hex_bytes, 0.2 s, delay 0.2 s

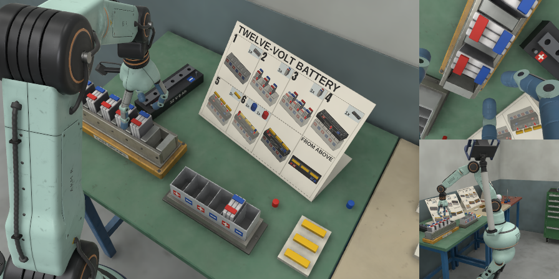R -160 775 684, 1 100 0, 57 0 82, 71, tips 0 -81 146, 22 12 147, -21 13 146. Base. Camera 938, 0 80 59, 100 -1 0

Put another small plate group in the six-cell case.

7F98038EB8007FD7F2803800800800800800800800800800800800800
